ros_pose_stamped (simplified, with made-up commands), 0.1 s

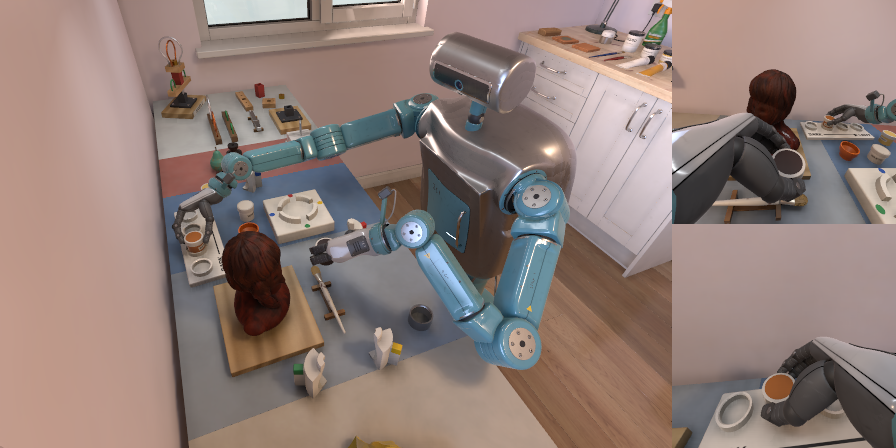R 853 -136 58, 25 68 -68, 94 -35 0, 43, tips 16 16 125, 21 74 126, 4 73 126. L 574 92 140, 18 -72 -67, -97 -24 0, 40, tips 15 -18 124, 21 -73 125, 4 -72 125. Base. Camera 799 671 759, -30 -69 -66, -93 38 2
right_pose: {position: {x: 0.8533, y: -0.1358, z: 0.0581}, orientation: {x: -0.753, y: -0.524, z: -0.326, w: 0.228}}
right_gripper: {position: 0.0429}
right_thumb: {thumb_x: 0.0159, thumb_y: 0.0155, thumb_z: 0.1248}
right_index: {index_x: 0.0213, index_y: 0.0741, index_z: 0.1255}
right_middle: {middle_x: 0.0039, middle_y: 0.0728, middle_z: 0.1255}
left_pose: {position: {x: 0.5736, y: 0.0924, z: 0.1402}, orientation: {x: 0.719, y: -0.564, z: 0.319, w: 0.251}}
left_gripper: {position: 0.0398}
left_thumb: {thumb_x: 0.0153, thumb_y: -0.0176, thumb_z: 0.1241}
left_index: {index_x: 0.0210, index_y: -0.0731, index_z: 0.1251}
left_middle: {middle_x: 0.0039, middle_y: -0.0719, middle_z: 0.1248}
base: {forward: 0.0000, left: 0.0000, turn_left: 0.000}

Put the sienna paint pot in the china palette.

right_pose: {position: {x: 0.8533, y: -0.1356, z: 0.0574}, orientation: {x: -0.753, y: -0.524, z: -0.325, w: 0.228}}
right_gripper: {position: 0.0494}
right_thumb: {thumb_x: 0.0160, thumb_y: 0.0116, thumb_z: 0.1248}
right_index: {index_x: 0.0213, index_y: 0.0786, index_z: 0.1255}
right_middle: {middle_x: 0.0040, middle_y: 0.0783, middle_z: 0.1255}
left_pose: {position: {x: 0.5737, y: 0.0925, z: 0.1404}, orientation: {x: 0.719, y: -0.564, z: 0.319, w: 0.251}}
left_gripper: {position: 0.0250}
left_thumb: {thumb_x: 0.0164, thumb_y: -0.0327, thumb_z: 0.1217}
left_index: {index_x: 0.0204, index_y: -0.0624, index_z: 0.1231}
left_middle: {middle_x: 0.0042, middle_y: -0.0665, middle_z: 0.1232}
base: {forward: -0.0001, left: -0.0001, turn_left: 0.000}
